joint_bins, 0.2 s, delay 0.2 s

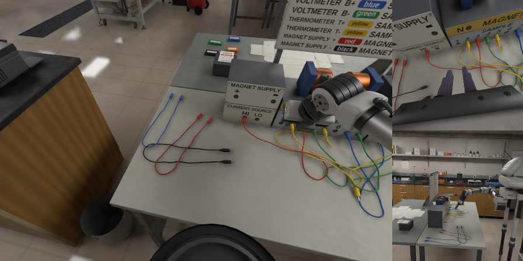R joints 90 103 -85 122 85 -63 37, 709 -191 164, 50 -1 -87, 0 -100 1, 22. Torso joints 605. Base. Head 12 49. Camera 247 16 594, 65 14 -75, 21 -98 0

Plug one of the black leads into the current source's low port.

128 128 128 128 128 128 128 52 128 128 134 128 128 128
